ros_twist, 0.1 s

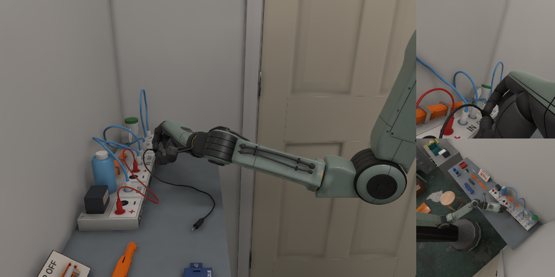R 715 117 71, 69 3 -73, 63 -52 58, 0, tips 22 42 128, 25 67 131, 8 54 76, -14 52 68. Base. Camera 106 768 467, 51 -77 -37, -84 -55 0

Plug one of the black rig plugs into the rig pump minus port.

twist: {linear: {x: -0.022, y: 0.063, z: 0.004}, angular: {x: 0.59, y: -0.13, z: -0.38}}
gripper: {position: 0.000}
thumb: {thumb_x: 0.000, thumb_y: 0.000, thumb_z: 0.000}
index: {index_x: 0.000, index_y: 0.000, index_z: 0.000}
middle: {middle_x: 0.000, middle_y: 0.000, middle_z: 0.000}
ring: {ring_x: 0.000, ring_y: 0.000, ring_z: 0.000}
cmd_vel: {linear: {x: 0.000, y: 0.000}, angular: {z: 0.00}}
